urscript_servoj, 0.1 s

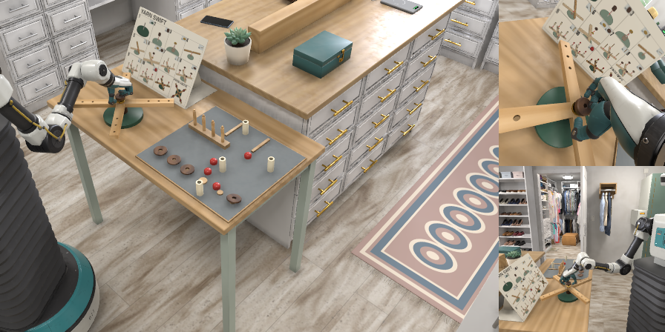R joints 15 10 96 -3 -76 21, 517 -329 885, 0 -1 -100, 94 -35 0, 30, tips 16 16 107, 16 77 108, 6 44 74, -10 40 66, -22 40 59. Torso joints 407. Base. Camera -996 -1147 2088, 71 14 -69, 21 -98 2
servoj([0.2635, 0.1832, 1.6675, -0.0529, -1.3189, 0.3616])
rq_move(176)
set_thumb([0.016, 0.016, 0.107])
set_index([0.016, 0.077, 0.108])
set_middle([0.006, 0.044, 0.074])
set_ring([-0.010, 0.040, 0.066])
set_little([-0.022, 0.040, 0.059])
set_torso([0.407])
set_base([0.000, 0.000, 0.0000])

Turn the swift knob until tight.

servoj([0.2590, 0.3374, 1.6853, 0.3832, -1.2875, -0.0577])
set_thumb([0.015, 0.016, 0.107])
set_little([-0.021, 0.039, 0.060])
set_base([0.000, 0.000, -0.0001])
